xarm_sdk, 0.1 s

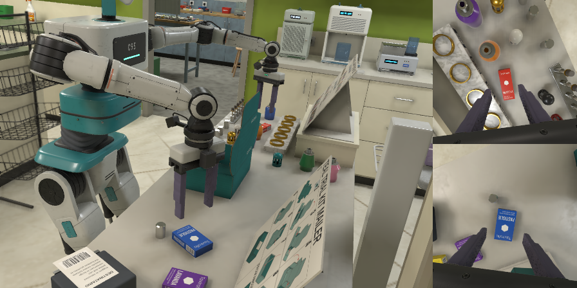R 504 -344 911, 0 0 -100, 50 87 0, 79. L 501 551 912, 0 -1 -100, -93 37 0, 58. Base. Camera 764 -1118 1415, -25 89 -38, 95 30 8
right.set_servo_cartesian([503.7, -343.9, 910.8, -179.8, 0.0, 150.0])
right.set_gripper_position(523)
left.set_servo_cartesian([501.0, 551.1, 912.2, -179.9, -0.6, -111.5])
left.set_gripper_position(387)
base.move(0.0, 0.0, 0.0)

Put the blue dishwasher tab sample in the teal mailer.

right.set_servo_cartesian([503.6, -343.8, 910.7, -179.8, 0.0, 150.0])
left.set_servo_cartesian([503.7, 559.7, 911.2, -179.8, -0.1, -109.9])
base.move(-0.1, 0.0, 0.0)
